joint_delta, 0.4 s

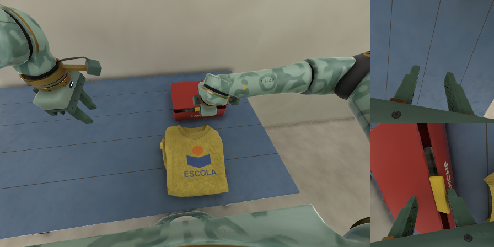R joints 96 35 -103 115 -157 89 153, 534 -120 100, 53 1 -85, -85 0 -53, 46. L joints 102 56 -82 122 131 -118 16, 442 235 212, 11 0 -99, -99 0 -11, 40. Torso joints 284. Base. Head -7 54. Camera 161 -9 509, 58 -7 -81, -12 -99 0

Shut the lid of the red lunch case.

R498493490484514487500503 L498500500500498501499500 T501 B500500500 E500499
